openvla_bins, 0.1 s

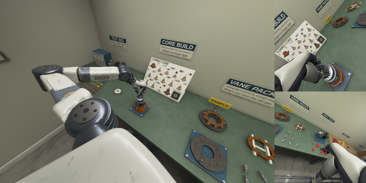R 530 427 -94, 0 73 69, 84 -37 40, 96, tips 15 -12 123, 21 106 124, 4 106 125, -13 107 122, -28 104 102. L 24 18 670, -1 74 68, -89 30 -34, 6, tips 16 -36 124, 24 -56 125, 6 -58 125, -10 -42 56, -22 -42 51. Base. Head 57 43. Camera 1512, 0 -73 -69

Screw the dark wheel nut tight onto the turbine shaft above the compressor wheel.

128 128 128 128 128 128 255 128 128 128 128 128 128 128 128 128 128 128 128 128 128 128 128 128 128 128 150 148 0 128 128 128 128 128 128 128 128 128 128 128 128 128 128 128 128 128 128 128 128
